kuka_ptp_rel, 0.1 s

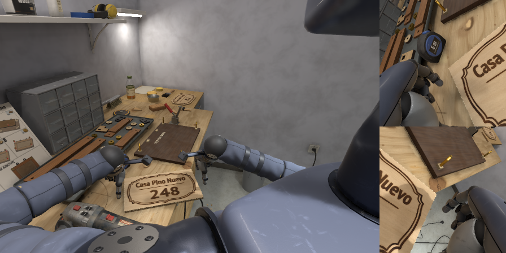R joints 51 15 -61 95 16 -91 57, 582 -35 47, 2 -9 -100, 100 -1 2, 47, tips 15 4 124, 16 89 125, 6 43 74, -10 40 67, -21 39 59. L joints 62 56 -75 104 40 -64 54, 584 276 47, 2 9 -100, -100 1 -2, 47, tips 15 -4 125, 15 -89 126, 6 -43 74, -10 -40 66, -21 -39 60. Torso joints 741. Base. Camera -39 209 586, 86 -26 -45, -27 -96 4

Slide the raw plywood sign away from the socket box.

R: PTP_REL {A1 -0.41, A2 -0.10, A3 -0.40, A4 -0.57, A5 -0.45, A6 0.78, A7 0.29}
L: PTP_REL {A1 -0.70, A2 -0.32, A3 -0.22, A4 -0.24, A5 -0.92, A6 0.44, A7 0.59}
L: GRIP(47.5)
